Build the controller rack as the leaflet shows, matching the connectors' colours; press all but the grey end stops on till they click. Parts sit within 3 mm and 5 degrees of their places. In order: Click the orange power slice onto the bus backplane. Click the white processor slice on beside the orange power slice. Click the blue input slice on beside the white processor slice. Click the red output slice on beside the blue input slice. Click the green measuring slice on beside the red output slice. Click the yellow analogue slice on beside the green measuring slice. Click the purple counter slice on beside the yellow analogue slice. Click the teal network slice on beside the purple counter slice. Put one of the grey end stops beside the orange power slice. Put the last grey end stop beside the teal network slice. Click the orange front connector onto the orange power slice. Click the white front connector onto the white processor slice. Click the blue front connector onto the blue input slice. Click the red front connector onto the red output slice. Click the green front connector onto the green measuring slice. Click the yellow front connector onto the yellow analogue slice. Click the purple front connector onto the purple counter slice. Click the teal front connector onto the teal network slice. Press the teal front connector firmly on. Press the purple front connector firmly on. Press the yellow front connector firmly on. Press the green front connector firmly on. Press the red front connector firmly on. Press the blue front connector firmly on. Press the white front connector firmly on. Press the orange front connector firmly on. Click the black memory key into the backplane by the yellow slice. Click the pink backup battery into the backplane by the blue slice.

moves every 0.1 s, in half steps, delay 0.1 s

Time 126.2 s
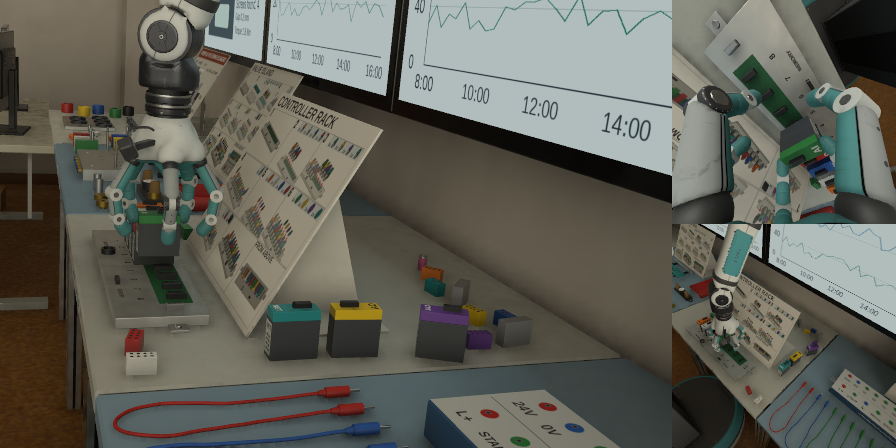C514 R447573520499600504468496595093t500446647i551484646m534544647r466543647l449484646e478413511

Rm470495494r528496494
hold
Rr529496494
Rm469494494
hold
Rm468494493r530495494
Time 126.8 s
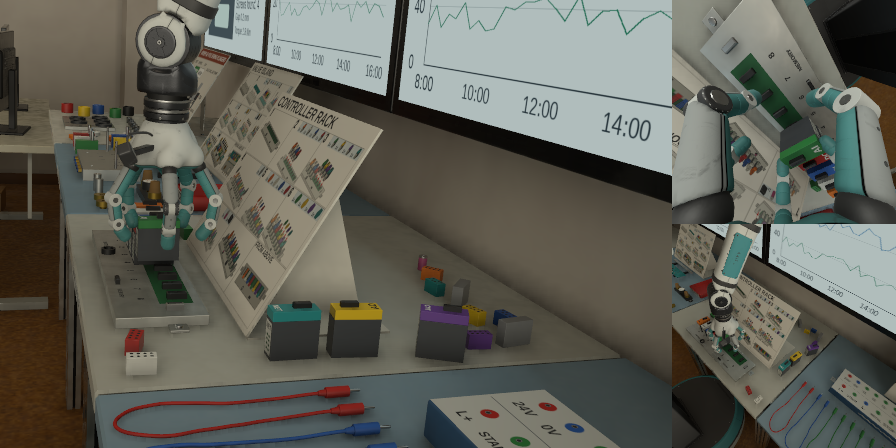C514 R447574520500600504467497594093t500446647i551484646m534544647r466543647l449484646e479415511

hold
R498502502
R498506504498500500500m467494493r531495493
R498508502
R498506500m467494492r532495493
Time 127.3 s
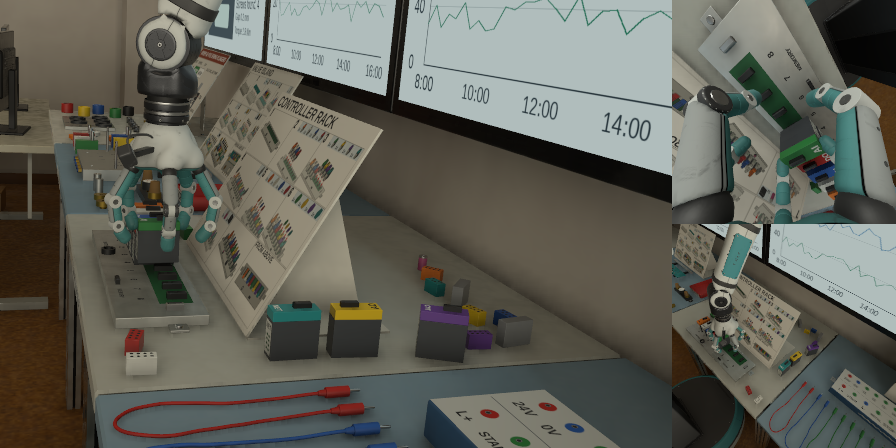C514 R447575520500600503467497594093t500446647i551484646m534544647r466543647l449484646e479416513

R498506498m466494492
R498508498
R500506500r533495493
R498504500m465493491
